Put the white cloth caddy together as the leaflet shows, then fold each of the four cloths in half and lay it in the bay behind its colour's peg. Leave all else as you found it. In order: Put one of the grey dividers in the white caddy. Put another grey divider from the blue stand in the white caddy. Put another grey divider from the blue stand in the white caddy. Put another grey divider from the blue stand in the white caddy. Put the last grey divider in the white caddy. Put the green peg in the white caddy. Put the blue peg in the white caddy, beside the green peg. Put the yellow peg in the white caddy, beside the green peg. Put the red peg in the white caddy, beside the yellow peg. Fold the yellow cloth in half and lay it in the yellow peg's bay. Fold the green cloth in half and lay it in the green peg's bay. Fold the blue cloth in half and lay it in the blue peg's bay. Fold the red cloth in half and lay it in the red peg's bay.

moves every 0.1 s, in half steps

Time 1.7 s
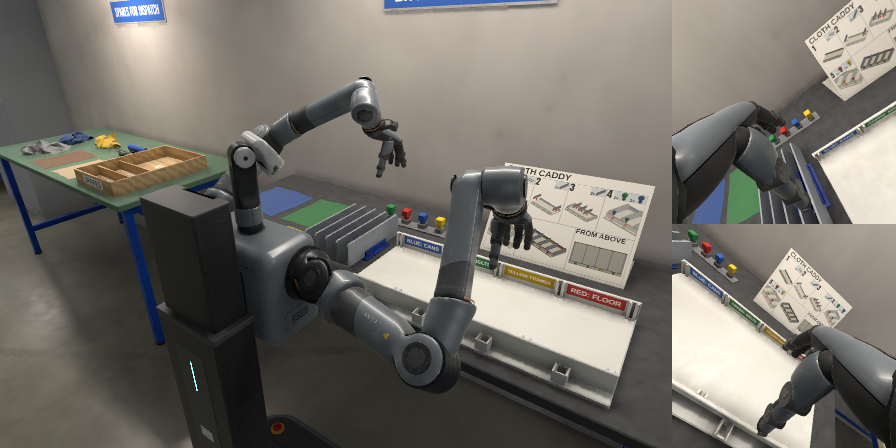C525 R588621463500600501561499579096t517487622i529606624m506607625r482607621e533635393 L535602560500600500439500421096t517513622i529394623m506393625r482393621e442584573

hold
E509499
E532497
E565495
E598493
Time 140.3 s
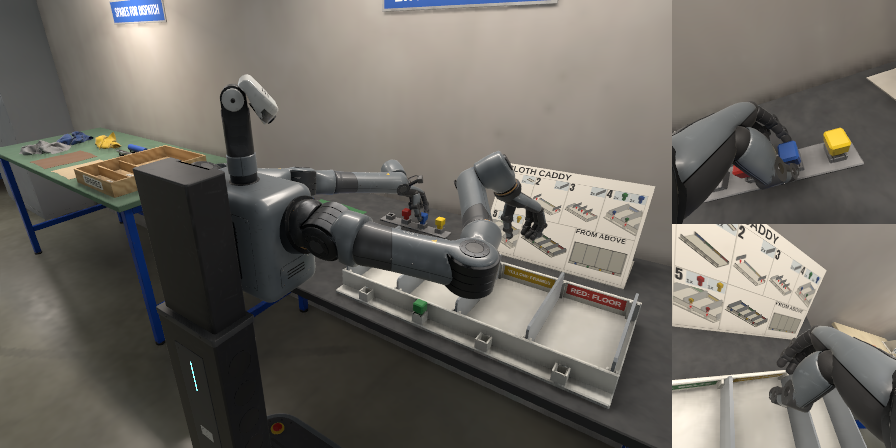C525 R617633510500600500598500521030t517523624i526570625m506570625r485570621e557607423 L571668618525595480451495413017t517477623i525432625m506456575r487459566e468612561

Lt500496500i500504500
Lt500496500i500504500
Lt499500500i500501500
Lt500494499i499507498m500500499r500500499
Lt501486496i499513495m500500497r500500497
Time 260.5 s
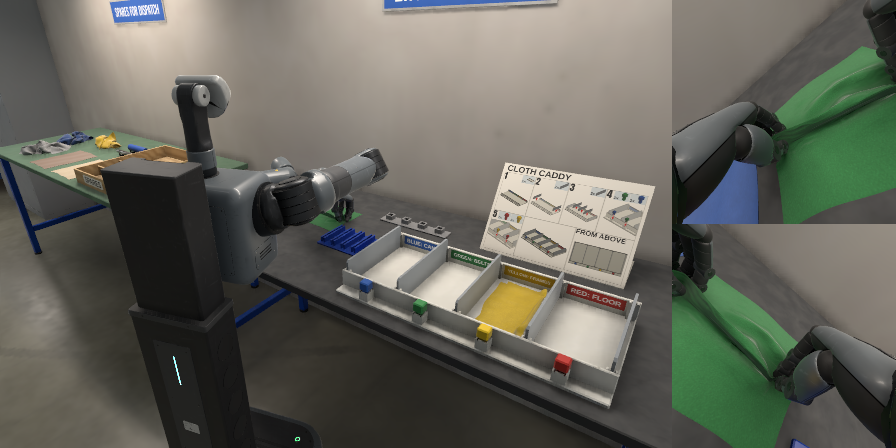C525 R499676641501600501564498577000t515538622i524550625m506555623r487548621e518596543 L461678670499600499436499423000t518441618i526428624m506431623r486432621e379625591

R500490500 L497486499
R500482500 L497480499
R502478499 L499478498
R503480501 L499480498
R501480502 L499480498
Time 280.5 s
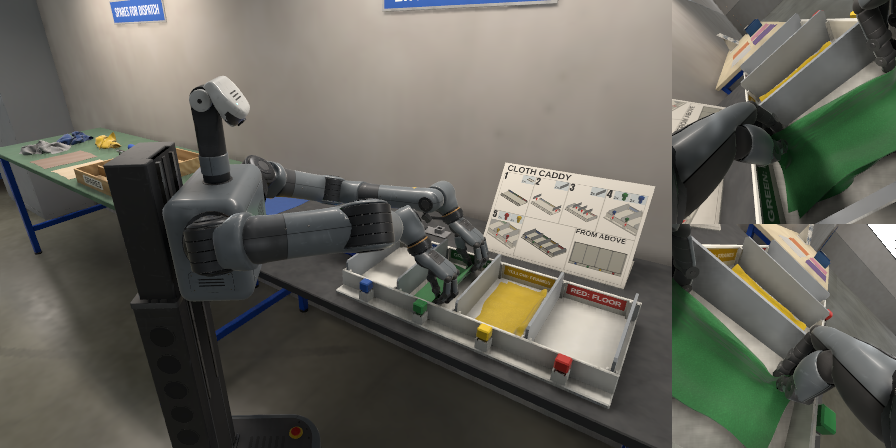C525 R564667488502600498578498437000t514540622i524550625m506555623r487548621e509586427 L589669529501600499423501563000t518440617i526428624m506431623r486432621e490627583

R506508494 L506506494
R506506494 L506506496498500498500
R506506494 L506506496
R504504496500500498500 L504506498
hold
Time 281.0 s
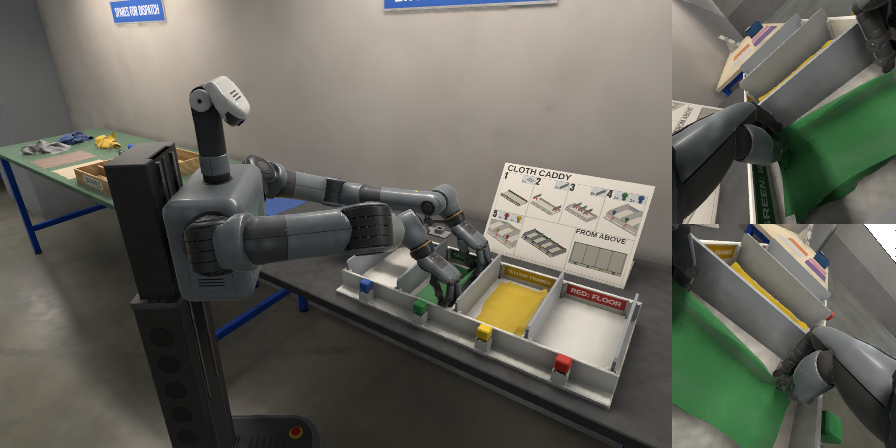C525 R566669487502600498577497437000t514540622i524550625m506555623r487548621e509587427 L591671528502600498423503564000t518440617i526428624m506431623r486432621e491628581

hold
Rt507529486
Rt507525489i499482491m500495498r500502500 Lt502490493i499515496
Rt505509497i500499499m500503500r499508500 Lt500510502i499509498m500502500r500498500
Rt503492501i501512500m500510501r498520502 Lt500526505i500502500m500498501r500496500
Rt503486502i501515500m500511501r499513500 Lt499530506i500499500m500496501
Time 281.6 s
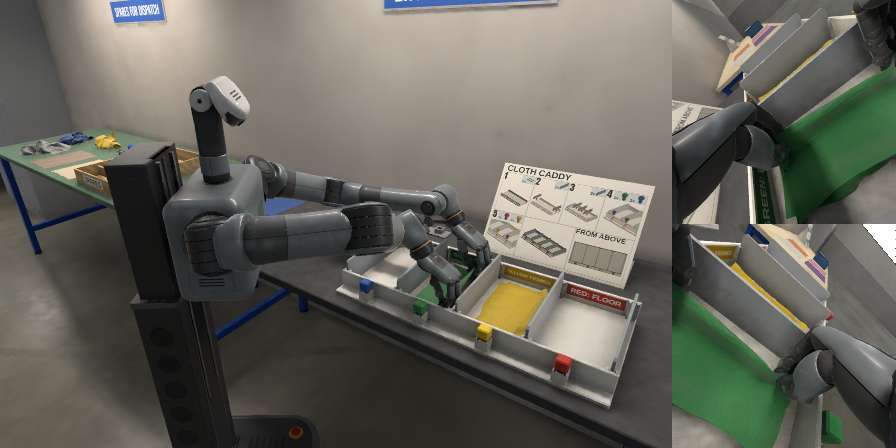C525 R566669487503600498577497437000t515540621i524554625m506559623r487557622e509587427 L591671528502600498423503563001t518450619i525432624m506432623r485430621e491628581

Rt502483502i502516499m500509501r499507499 Lt499532504i500495501
Rt500491502i501508500m500505501r500504499 Lt499518502i500497501
Rt500497501i500502500m500504501 L500500498t499508500
Rt500501500m500504501
hold
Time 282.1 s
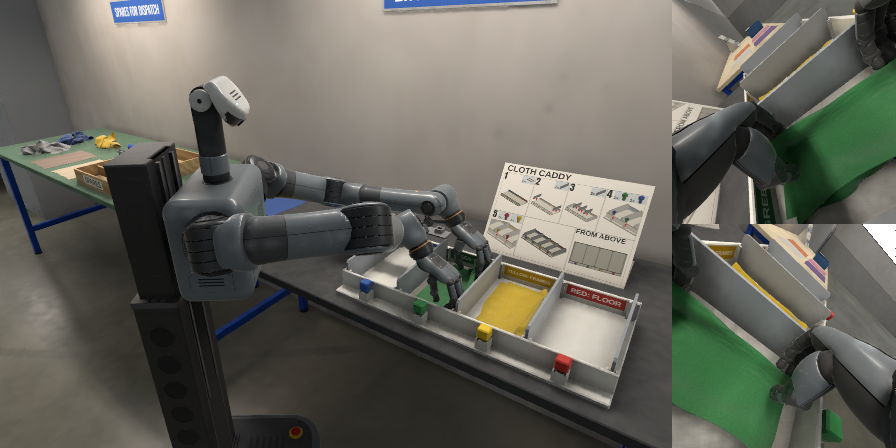C525 R565669487503600498578497437024t517527624i525567625m506566625r486567621e509587427 L591671528502600498423503563034t517479623i526428625m506429624r485428621e491628581

L500500498
hold
Rm500503500
hold
Rm500504500
hold
hold
R504498496
hold
Rm500504501
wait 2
R502496498 L502498498498500498500
R498490500498500498500 L504496498496500496500
R496484504496500496500 L504496496494500492500
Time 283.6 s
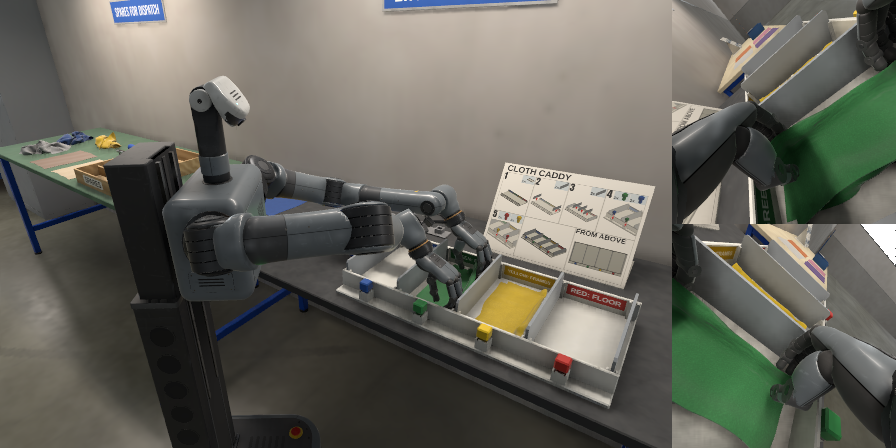C525 R565668487503600497577496437025t517527624i525567625m506569625r486567621e509587427 L591670527504600497423505563034t517479623i526428625m506429624r485428621e490628581

R492478506496502494500m500501500 L504494496492500490500
R490470508496500496500m500499500e498480510 L504490498490498488500
R494464506498500498500m500497500e496474504 L506488498490498486500
R496462504 L506482496492500488500
R498460502 L504468496494500494500
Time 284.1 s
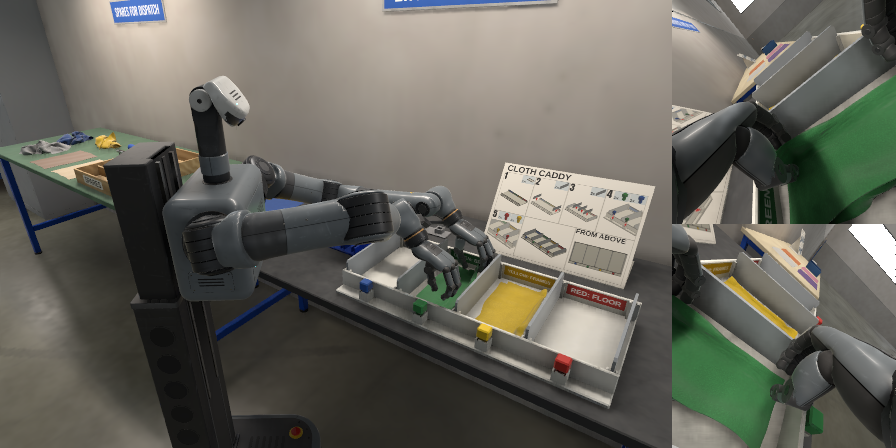C525 R563660489507600495577492436024t517527624i525567625m506568625r486567621e509582428 L593667526515598488424519562034t517479623i526428625m506429624r485428621e487630583

R496460502 L502458498e504482508
R496460502500500502500 L502450498e506476508
R496458504502500502500 L498446500502500502500
R494460504502500504500 L494446504504500504500
R494460504502500504500 L492448504506500508500
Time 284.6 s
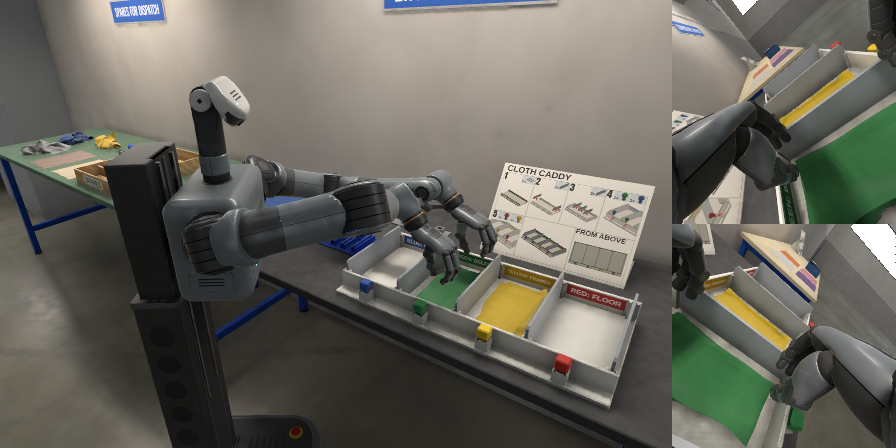C525 R562649490505600496577494436024t517527624i525567625m506567625r486567621e507576426 L593654526514598489423518562034t517479623i526428625m506429624r485428621e489625585

R496460504502500504500 L492448506508500510500
R496460504504500504500 L492448506508500510500
R496460502e492476494 L490448506508502510500
R494460502502500504500 L490450504508502510500
R494464502502500504500 L492454506508500510500
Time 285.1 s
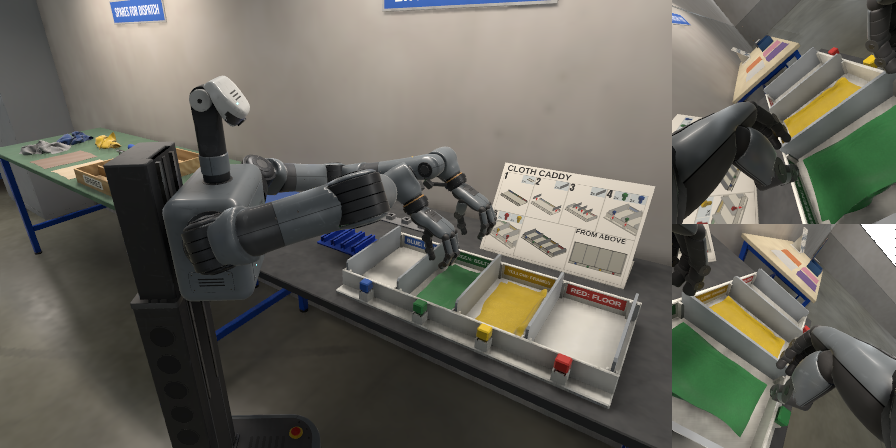C525 R560638491501600499577498437024t517527624i525567625m506567625r486567621e506571425 L590640528505600496423507563034t517479623i526428625m506429624r485428621e493616585

R496470502 L494462506508500508500
R498476502502500502500 L496470504506500506500
R500486502 L496482502502500504500
hold
L500498500
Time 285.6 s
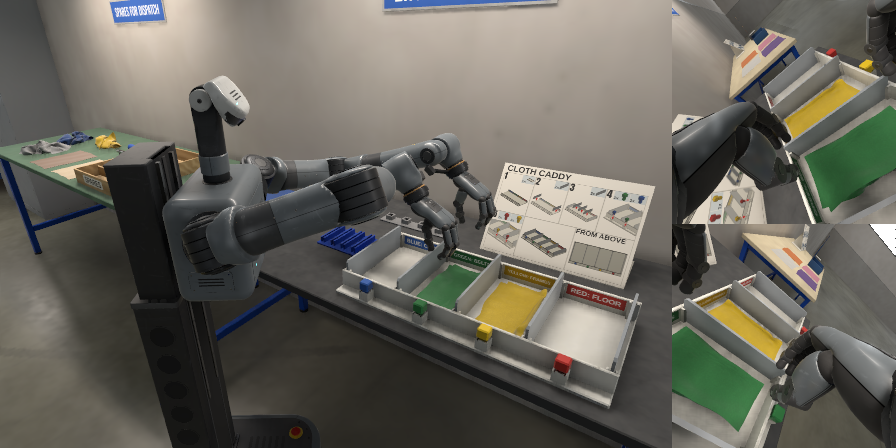C525 R560632491500600500577500436024t517527624i525567625m506567625r486567621e505569424 L589633529500600500422500563034t517479623i526428625m506429624r485428621e495612584

hold
R498500500 L500498500
B497500499
B490500499
R498498500 B479500500
B469500500
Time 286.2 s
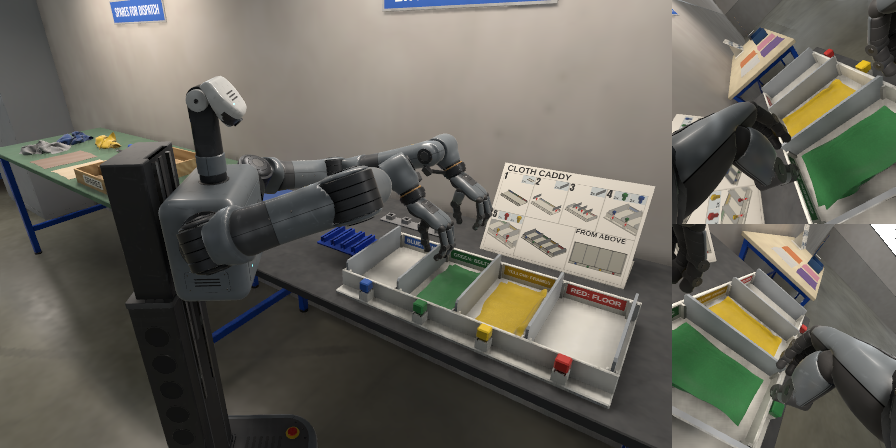C525 R556633491499600500577501436024t517527624i525567625m506567625r486567621e500569424 L586634529500600500423500563034t517479623i526428625m506429624r485428621e490612583

L490494500 B460500500
B452500500
B445500501
B439500501
B435500500
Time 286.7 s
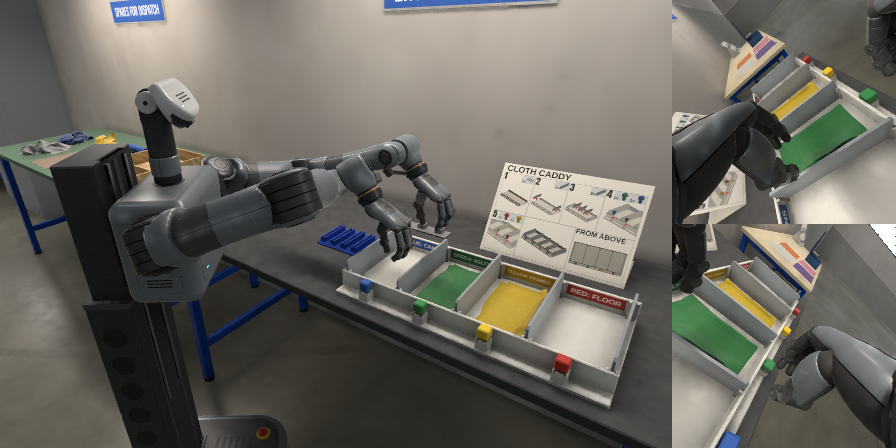C525 R528633492500600500577501436024t517527624i525567625m506567625r486567621e473569424 L557634529500600500423500563034t517479623i526428625m506429624r485428621e463612584

B434500500
B434500500
B435500500
B438500500
B443500500
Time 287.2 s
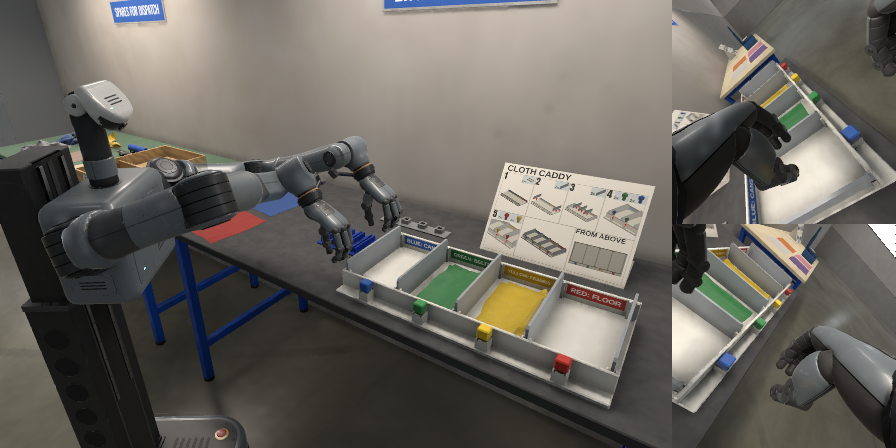C525 R491632492500600500577500436024t517527624i525567625m506567625r486567621e437569425 L521633530500600500422500563034t517479623i526428625m506429624r485428621e427612584

B450500500
B457500500
B465500500
B475500500
B485500500
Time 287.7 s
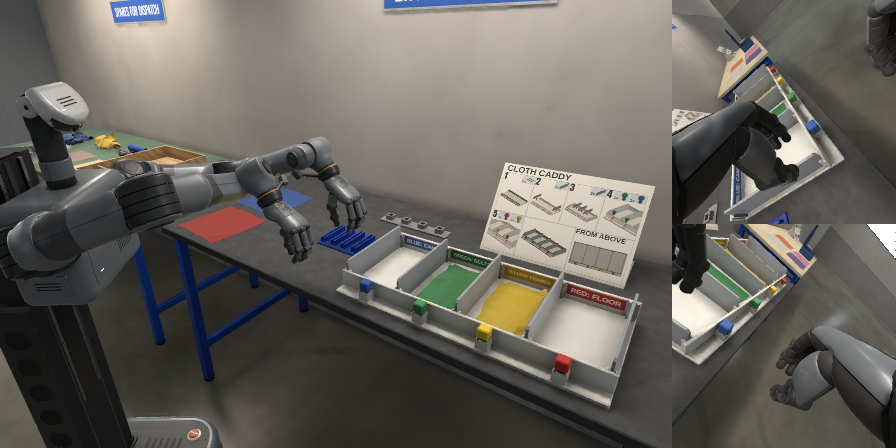C525 R469632492500600500577500436024t517527624i525567625m506567625r486567621e415569425 L498633530500600500422501563034t517479623i526428625m506429624r485428621e405612584

hold
L506504500 B502500505
B506500513
B509500522
R498500504 L498500504 B512500531
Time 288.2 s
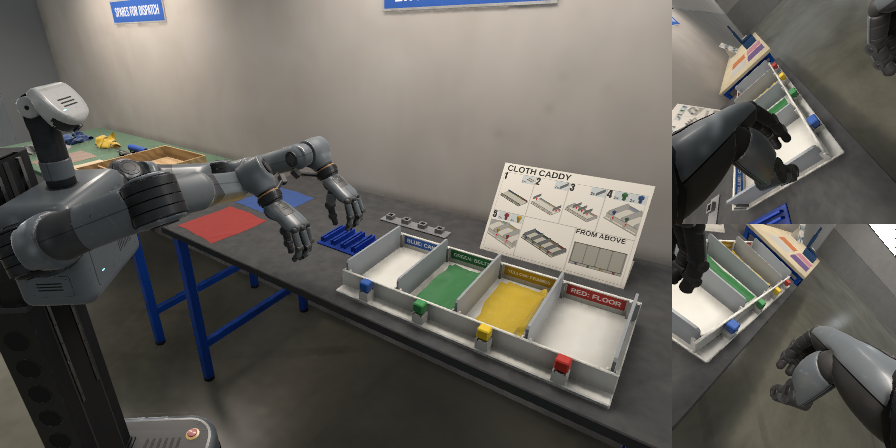C525 R470633496500600501579500439024t517527624i525567625m506567625r486567621e418569428 L498633535500600500420500561034t517479623i526428625m506429624r485428621e402612587

B514501538
R500500504 L500500504 B517501545
B520501550
B522501556
B524501562
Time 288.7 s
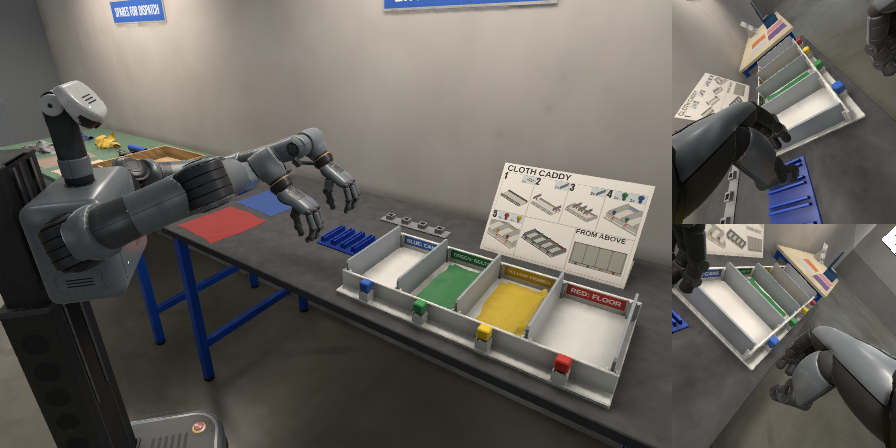C525 R476632524500600500589500454024t517527624i525567625m506567625r486567621e436569447 L496633567500600500411500545034t517479623i526428625m506429624r485428621e393612600

R500500502 L500500502 B526502566
B528502571
L499500502500498500500 B530502575
R499500502 L499500502 B531502577
B531502579
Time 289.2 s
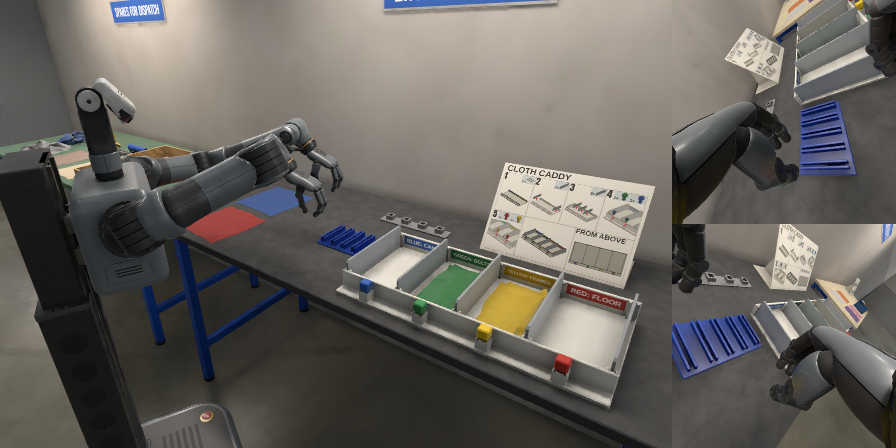C525 R475633566500600500598500480024t517527624i525567625m506567625r486567621e459569481 L483633614500600500402500518034t517479623i526428625m506429624r485428621e375612617

R497498501500498500500 B532503581
B532503582
B532503581
B531503578
B530503576
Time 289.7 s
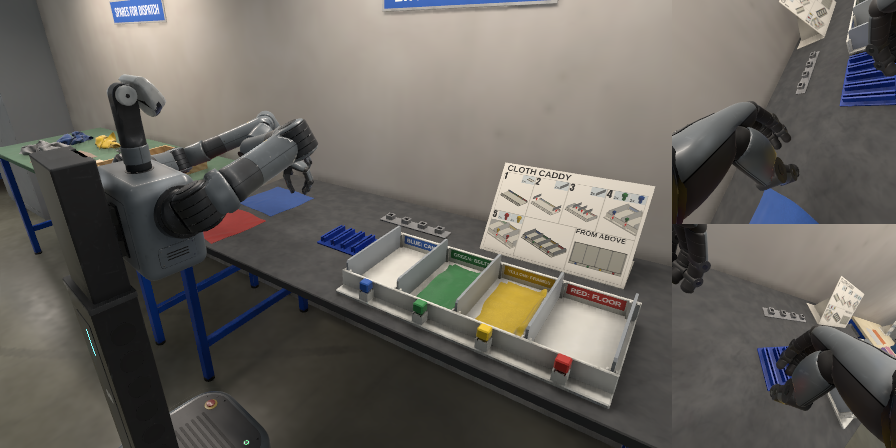C525 R460632612499600500599501513024t517527624i525567625m506567625r486567621e471569526 L453633660500600500401500487034t517479623i526428625m506429624r485428621e349612629

B530502573
R499500498 B528502570
B527502567
B525502563
R499498498 B522502556
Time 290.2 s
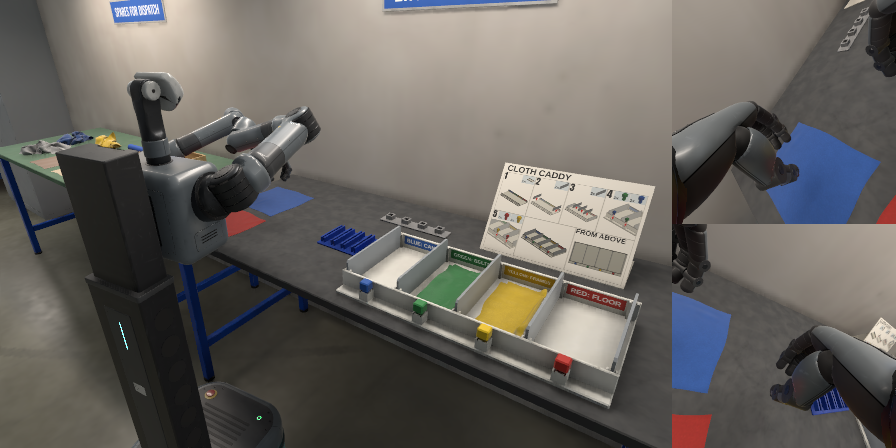C525 R437633646500600500592500539024t517527624i525567625m506567625r486567621e470569566 L417633690500600500408500461034t517479623i526428625m506429624r485428621e325612632

B519502550
B517501543
L503498497 B515501536
R504500498 B512501530
B509501523
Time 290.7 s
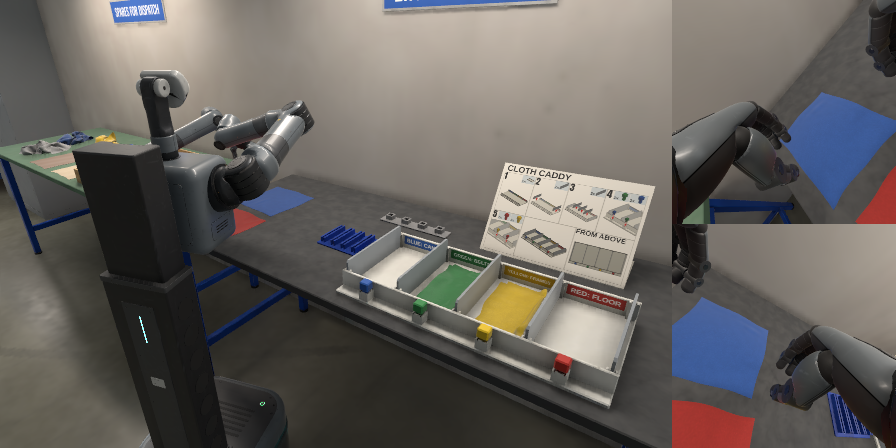C525 R419633663500600500585500553024t517527624i525567625m506567625r486567621e465569589 L393633703500600500415500447034t517479623i526428625m506429624r485428621e311612632

R501498497500502500500 L501498497 B505501515
R501498497 L503498497500502500500 B502501508
hold
hold
hold
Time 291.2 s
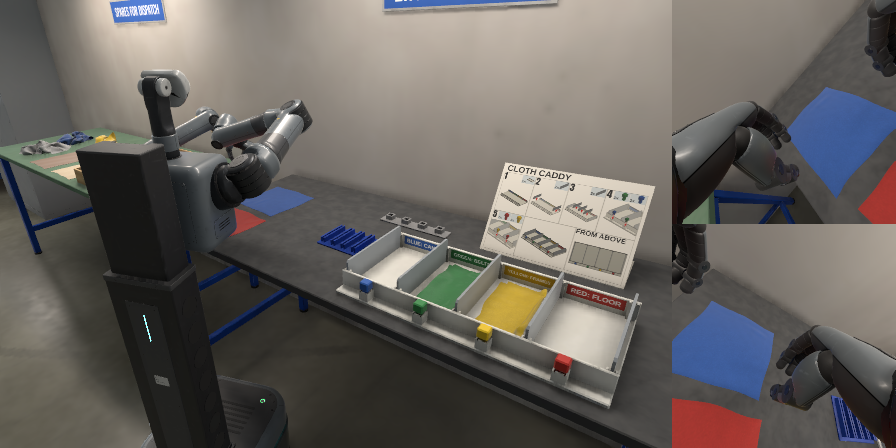C525 R417632665500600500584500554024t517527624i525567625m506567625r486567621e464569593 L389633705500600500416500445034t517479623i526428625m506429624r485428621e309612631

R500500500
hold
hold
hold
hold
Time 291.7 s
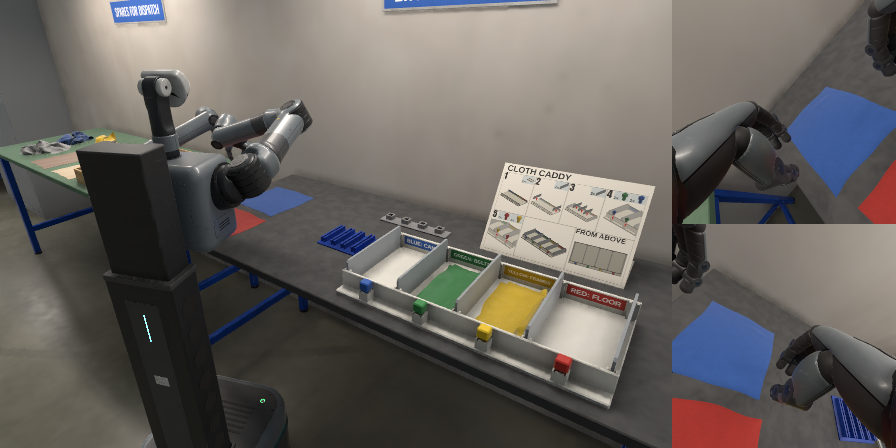C525 R416632665500600500584500555024t517527624i525567625m506567625r486567621e464569593 L389633705500600500417500445034t517479623i526428625m506429624r485428621e309612631

R503506503t500495500i500504500m500504500r500504500 L503506501t500504501i500496500m500495501r500495500 B500500500
R509512508500498500500t500490500i501510500m500510500r499510500 L506512505500498500500t500510501i501490500m500489501r499489500
R514516512500496500500t500485500i501514500m500514500r499511500 L511518507500496500500t500511500i501489500m500489500r499489500
R519520515500494500500t500487500i501512500m500512500r499512500 L513522508500494500500
R522526516500494500500 L516526510500494500500
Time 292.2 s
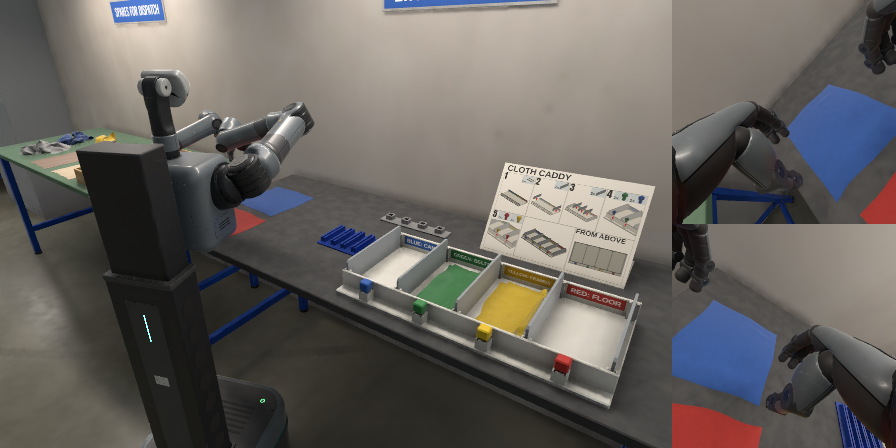C525 R420637668500600500582500557054t517511624i527582625m506582625r484581621e465571593 L391638706500600500418500442056t517490624i527416625m506417625r484417621e311613631

R524528517500494500500 L516528512500494500500m500499500
R523530520501494502500 L517532514500492500500
R524530522500492500500 L517532514500492500500
R525532519500492500500 L519532513500494500500
R525530519502494499500 L519532513502494499500
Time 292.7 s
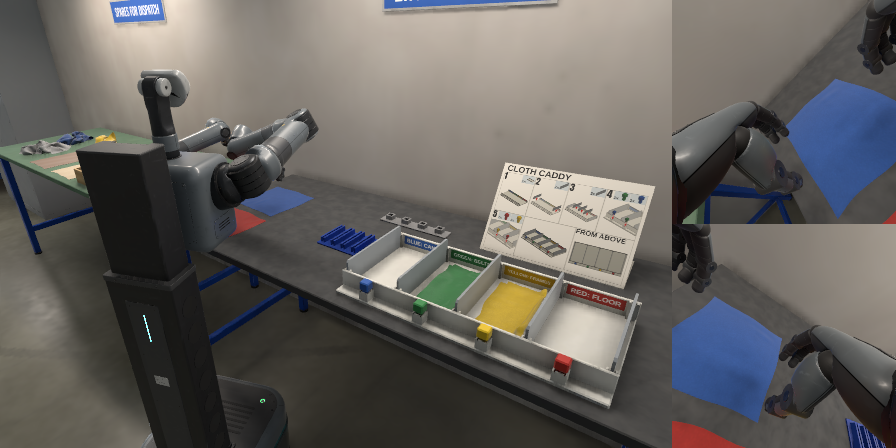C525 R427645674500600499578501563058t517509624i527583625m506584625r484583621e468576593 L396647710500600499422500437058t516490623i527416625m506416625r484416621e316616632

R525530519502494499500 L516530512502492499500
R525530519500492500500 L516530512500492500500
R526530521501492502500e506512500 L517532514500492500500
R524530522501494502500 L519532513502494499500
R526530521500494500500 L518532511501494502500
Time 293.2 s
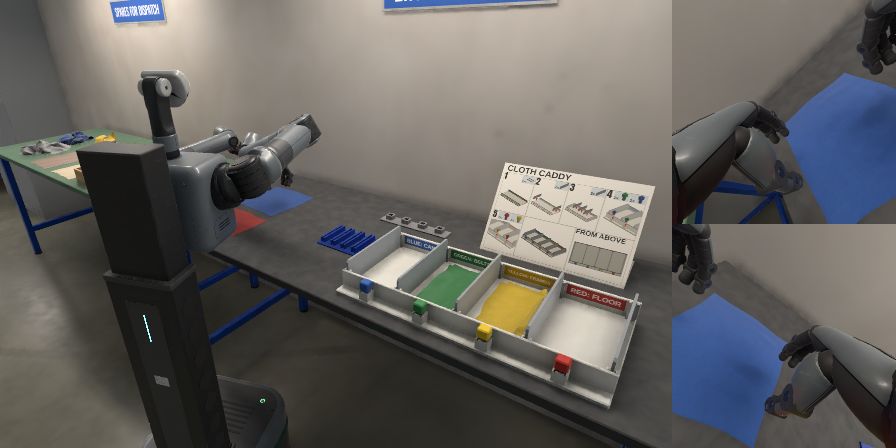C525 R434654680500600499574501568058t517509624i527583625m506584625r484583621e470581593 L401655714500600500427500432058t517490623i527416625m506416625r484416621e322619632

R525532519502492499500 L516532512500492500500
R525532519502492499500 L516532512502494499500
R523532518500494500500 L514534510500494500500
R520532517501496502500 L512532511500494500500
R518534515501496502500 L511534507
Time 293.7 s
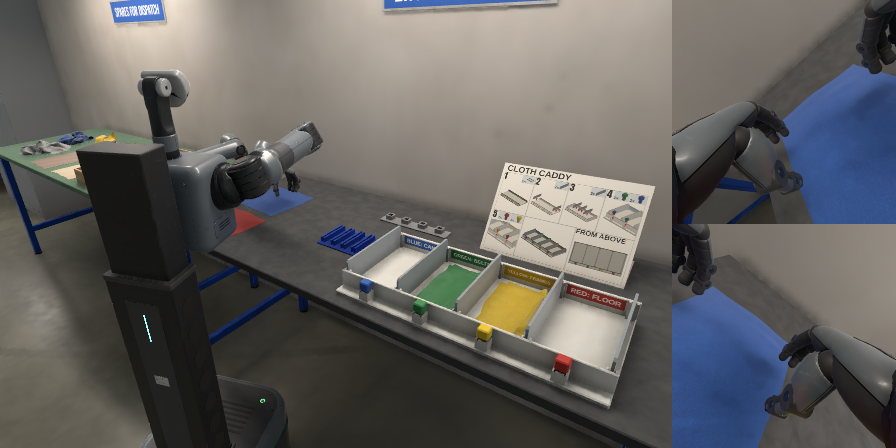C525 R440663685499600500569501572058t517509624i527583625m506584625r484583621e471587594 L405664717500600499431500428058t517490623i527416625m506416625r484416621e329621632

R514536510500496500500 L508536504502496499500
R509536508502496499500e497514503 L505534503
R506534505 L501532504
R501530502 L503526501500500500500
R502526499 L502522499
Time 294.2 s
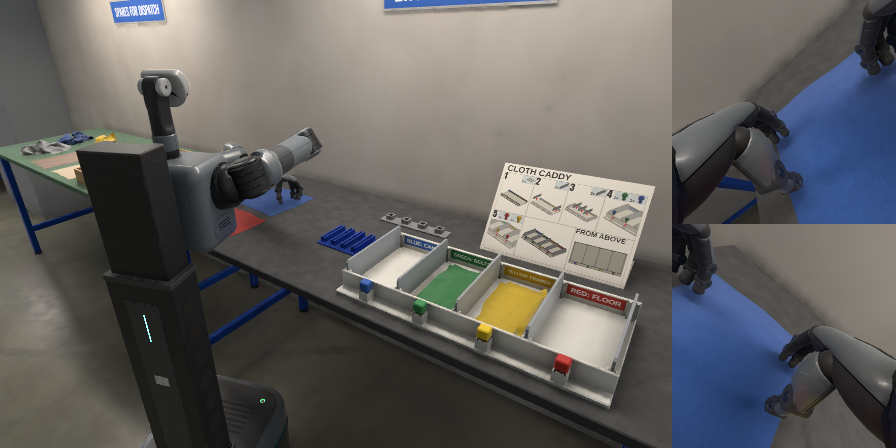C525 R442672687500600500568500574058t517509624i527583625m506584625r484583621e470592595 L406673718500600500432500427058t517490623i527416625m506416625r484416621e332624631

R502518499 L500516500
R500510500
hold
hold
L500500500
hold
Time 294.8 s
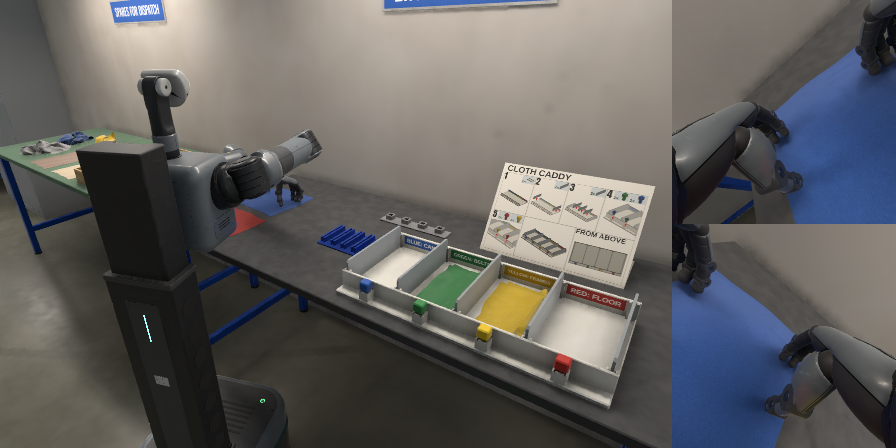C525 R442674687500600500568500573058t517509624i527583625m506584625r484583621e470593595 L406675718500600500432500427058t517490623i527416625m506416625r484416621e332625631

R500504500 L502506499
R500510500 L500510500
R499514498 L499514498
R500514500 L499514498
R500512500 L500510500
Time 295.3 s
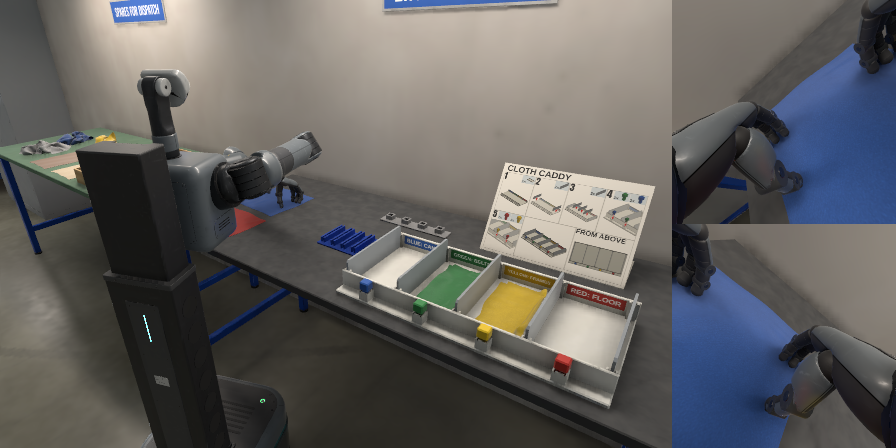C525 R443676687500600501568499573057t517509624i527583625m506583624r484583621e470595595 L406678717500600500432500427058t517490623i527416625m506416625r484416621e333626631

Rm500501500 L501508502
R499510498i500501500 L501510502
Rm500501500
hold
L500512500
Lm500499500
hold
L499510503i500500499
Lt501499501m500499501
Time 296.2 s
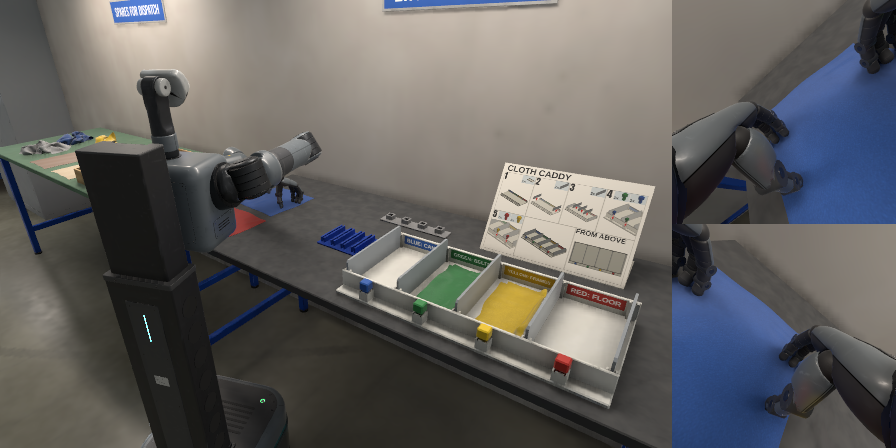C525 R442676687500600501568499573058t517510624i527584625m506584624r484583621e470595595 L406678718501600500432501427058t517491623i527416624m506416624r484416621e333626630

Rm500500501
L500510500
Rt499498500 Lt501499500i500500501m500498501
hold
Rt500502500i500497500m500498501r500497500 Li500504500m500502500r500503500
Rt500505500i500495500m500495500r500495500 Lt500496500i500505500m500505500r500505500
R500512500 Li500505500
